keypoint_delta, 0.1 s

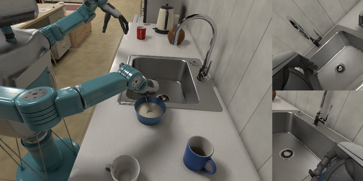R 59 495 604, -12 92 37, 96 1 29, 0, tips 18 35 107, 20 53 108, 6 38 69. L -104 311 907, 0 100 0, -100 0 8, 96, tips 15 12 123, 21 -106 124, 4 -106 125. Camera 560, 2 61 79, 100 -3 0

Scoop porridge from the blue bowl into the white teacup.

R502503494501504490501504490t500504498i500497498m500500500 L500500500
